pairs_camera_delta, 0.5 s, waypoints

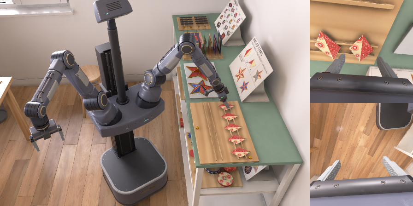R -502 192 1374, 3 73 69, 86 -37 35, 110. L 469 -7 1886, 48 63 61, -3 -68 73, 82. Base. Camera 1355, -3 -73 -68

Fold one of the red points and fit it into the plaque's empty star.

R: position x=+0 y=+0 z=+0 | L: position x=+3 y=+21 z=+18 rotation rx=-0.1 ry=+0.5 rz=+0.1 | base forward=+0 left=+0 turn_left=+0.0
